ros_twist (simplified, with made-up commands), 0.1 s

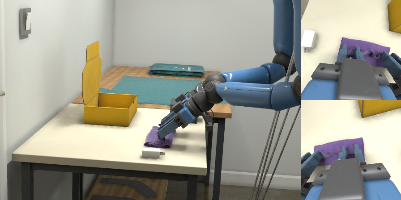R 464 -66 46, 74 4 -67, 1 -100 -5, 26. L 464 65 46, 74 -3 -67, 0 -100 5, 26. Base. Camera 336 1684 510, 10 -97 -21, -99 -12 4

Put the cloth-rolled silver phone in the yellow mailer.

right_twist: {linear: {x: -0.061, y: -0.016, z: 0.010}, angular: {x: 0.00, y: 0.00, z: 0.00}}
right_gripper: {position: 0.026}
left_twist: {linear: {x: -0.063, y: 0.004, z: 0.011}, angular: {x: 0.00, y: 0.00, z: 0.00}}
left_gripper: {position: 0.026}
cmd_vel: {linear: {x: 0.000, y: 0.000}, angular: {z: 0.00}}
